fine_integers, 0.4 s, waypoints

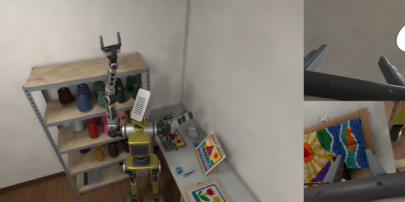R 212 -251 38, -31 -26 -92, -28 94 -18, 47. L 111 143 1155, -8 -5 100, -58 81 -1, 110. Base. Camera -1083 -97 1473, 82 -1 -58, -3 -100 -3
21179,-25052,3841,3564,-27545,3212,4735,11136,14297,115471,182,-960,6186,11000,0,0,0

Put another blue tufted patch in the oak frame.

21081,-25029,3841,3581,-27548,3214,4263,11083,14220,115482,186,-967,6185,11000,-1,-4,-1
